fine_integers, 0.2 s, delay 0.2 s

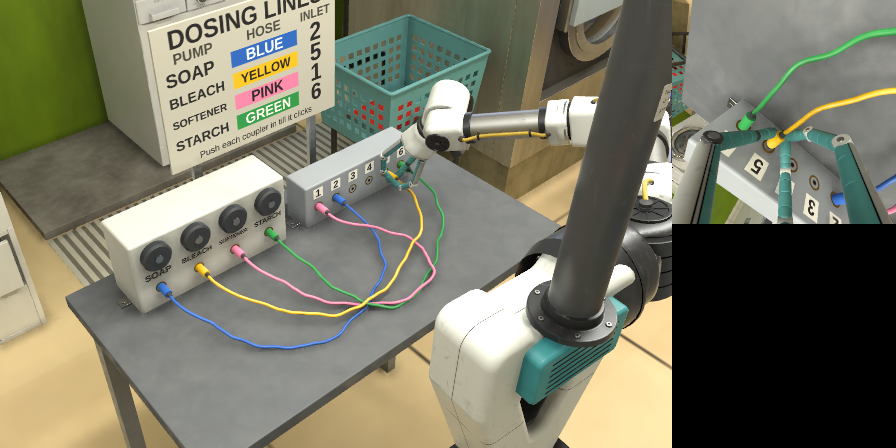R 716 -415 51, 47 2 -88, -24 96 -10, 7, tips 0 -18 198, 6 3 197, -3 4 198. Base. Camera -304 489 1024, 63 -46 -63, -59 -81 0
71630,-41469,5111,-3624,26257,-563,691,0,-1786,19792,633,287,19700,-265,395,19774,0,0,0

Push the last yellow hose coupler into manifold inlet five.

73214,-41298,5121,-3682,26159,-543,3362,0,1015,18691,-2375,-1418,17998,2833,-1606,17874,3,-25,4
